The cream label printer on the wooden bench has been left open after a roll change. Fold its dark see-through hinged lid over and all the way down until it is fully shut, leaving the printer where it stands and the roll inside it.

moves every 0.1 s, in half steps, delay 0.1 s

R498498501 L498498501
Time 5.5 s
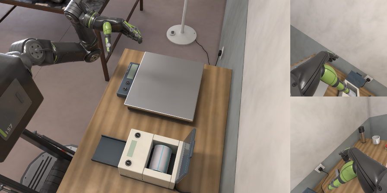C555 R456647268584548525526505404096t515488623i521606624m504606625r487607622l472604602e363657231 L480649414543539419410511457096t515512623i521394624m504394625r487393622l472396602e431706465

Lt507496501i500497499m500499500
Lt537474501i501491496m500491499r500496499
Lt558443487i503475486m500478495r499487495l497496497
Lt551418467i505469479m500461482r497472485l494491493
Lt512411453i505470475m500464479r496469480l490484486
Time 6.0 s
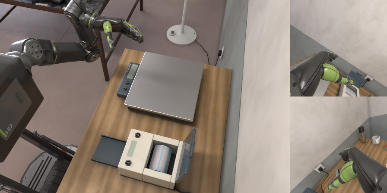C555 R456647268584548525526505404096t515488623i521606624m504606625r487607622l472604602e363657231 L480649414543539419410511457090t550490624i522386621m504384624r487388620l471395602e431706465

Lt487436462m500480487r496478484l491484485
Lt480466480i501496495m500493493r498491492l494492492
Lt490490494i500501501m501500499l497497496
Lt496498500i499519511m501510507r500504503l499500500
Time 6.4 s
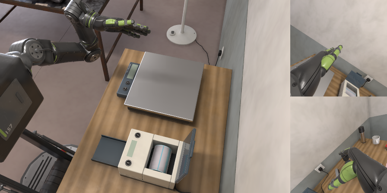C555 R456647268584548525526505404096t515488623i521606624m504606625r487607622l472604602e363656231 L480649414543539419410511457034t567404578i526359600m504350606r483358601l463382591e431706465

Lt499501502i497541511m501535515r502523513l501508504
Lt501503503i497552502m500551509r503546512l504527508
Lt501503503i498539492m500547500r503552504l506542502
Lt503504502m500532492r502538494l505536496
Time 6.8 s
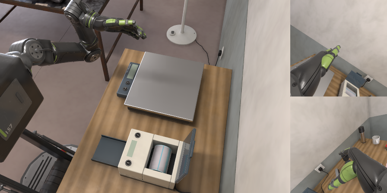C555 R456647268584548525526505404096t515488623i521606624m504606625r487607622l472604602e363656231 L480649414543539419410511457000t560400578i524400614m505383619r485382614l463393598e431706465

Lt504503501i500506496
Lm500507497
Lr500503497l501503497
L505502490501502497500l501503497
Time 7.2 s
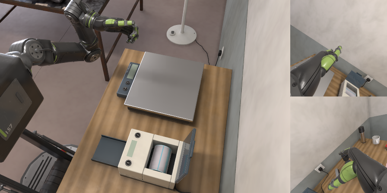C555 R456647268584548525526505404096t515488623i521606624m504606625r487607622l472604602e363656231 L480649414543539419410511457000t564404580i523419605m505415611r487419608l468429594e431706465

L515508471505504496500
L531516449510506492500
L543522430513506489500
L548526419514508486500
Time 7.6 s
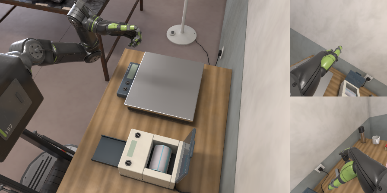C555 R456647268584548525526505404096t515488623i521606624m504606625r487607622l472604602e363656231 L484651408542541419410515460000t564404580i523419605m505416611r487421605l469432591e432706464

L549528417516510486500
L549530417518510485500
L550530419517510483500
L550530419517510483500
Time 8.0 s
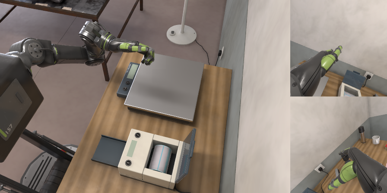C555 R456647268584548525526505404096t515488623i521606624m504606625r487607622l472604602e363656231 L495658390541548422409529469000t564404580i523419605m505416611r487421605l469432591e437707458

L550530420517510483500
L550532420519512483500
L550534420521512482500
L551534422521512482500
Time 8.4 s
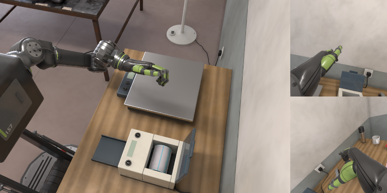C555 R456647268584548525526505404096t515488623i521606624m504606625r487607622l472604602e363656231 L507666372541554426411543483000t564404580i523419605m505416611r487421605l469432591e442709448

L551534422522512479500
L552536424522514479500
L549538429524514479500
L547536434524514479500
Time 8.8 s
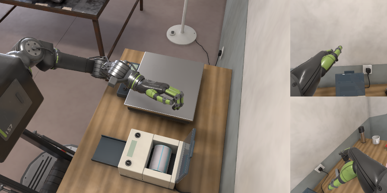C555 R456647268584548525526505404096t515488623i521606624m504606625r487607622l472604602e363656231 L518674355541560432418557500000t564404580i523419605m505416611r487421605l469432591e448709439

L542536440524514479500
L541534447524514479500
L539532454524514479500
L534532458524516479500
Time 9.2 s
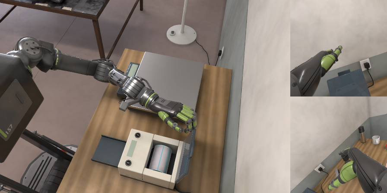C555 R456647268584548525526505404096t515488623i521606624m504606625r487607622l472604602e363656231 L528683342544566440428567521000t564404580i523419605m505416611r487421605l469432591e453705432

L530532466524514479500
L525526476523512481500
L518520485518510485500
L512514492512508487500
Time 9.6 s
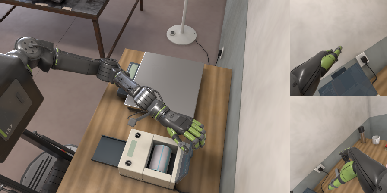C555 R456647268584548525526505404096t515488623i521606624m504606625r487607622l472604602e363656231 L535690334548570447441571539000t564404580i523419605m505416611r487421605l469432591e457699429

L507510495509506490500
L504504501
L501500502502502499500
hold
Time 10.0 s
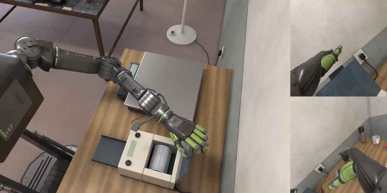C555 R456647268584548525526505404096t515488623i521606624m504606625r487607622l472604602e363656231 L538693332551570451449571549000t564404580i523419605m505416611r487421605l469432591e459696428

hold
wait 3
L497496503
L495494504
hold
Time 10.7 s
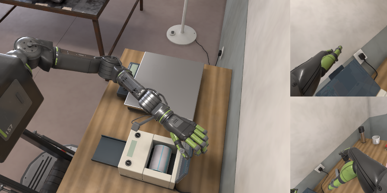C555 R456647268584548525526505404096t515488623i521606624m504606625r487607622l472604602e363656231 L538693332550571450449571549000t564404580i523419605m505416611r487421605l469432591e459695429

L499498503
hold
L501502502
L504516501
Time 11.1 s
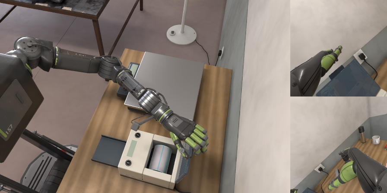C555 R456647268584548525526505404096t515488623i521606624m504606625r487607622l472604602e363656231 L538693332550571450449571549000t564404580i523419605m505416611r487421605l469432591e459695429

L509532501500498500500
L503538501
L491536505
L474526509
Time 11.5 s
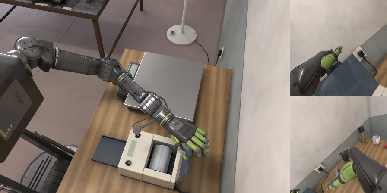C555 R456647268584548525526505404096t515488623i521606624m504606625r487607622l472604602e363656231 L539698332551571451449571549000t564404580i523419605m505416611r487421605l469432591e458698428

L459518515
L442508521
L428504524503500501500i500501500
L420508524503500503500e470524540
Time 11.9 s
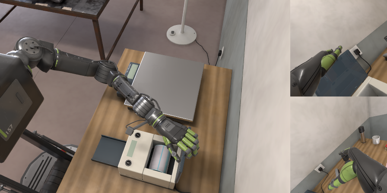C555 R456647268584548525526505404096t515488623i521606624m504606625r487607622l472604602e363656231 L531703335551571451449571549000t564404580i523419605m505416611r487421605l469432591e453705432

L418516527504500505500e466524542
L424526525504502505500
L429536521503502503500
L439544520503500503500
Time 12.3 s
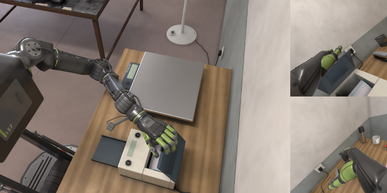C555 R456647268584548525526505404096t515488623i521606624m504606625r487607622l472604602e363656231 L513707340549574453447568551000t564404580i523420605m505416611r487421605l469432591e445712440

L447548517504500505500
L456550514
L465550510503500503500
L476546509
